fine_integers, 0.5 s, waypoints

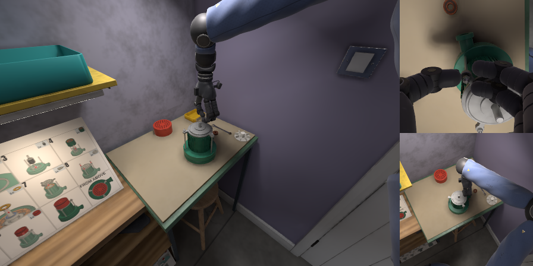R 750 -128 162, -3 0 -100, -93 -37 2, 12, tips 0 -18 158, 15 16 160, -15 17 160. Base. Head -8 36. Camera 143 -17 535, 80 -12 -60, -15 -99 0
74981,-12838,16204,25915,-17525,-339,1232,0,-1815,15829,1517,1625,15971,-1517,1707,15993,0,0,0,-1467,6325

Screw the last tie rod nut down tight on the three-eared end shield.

75415,-12233,16229,31347,-2837,-398,1240,0,-1801,15832,1517,1612,15953,-1517,1807,16072,28,-26,2,-1451,6319
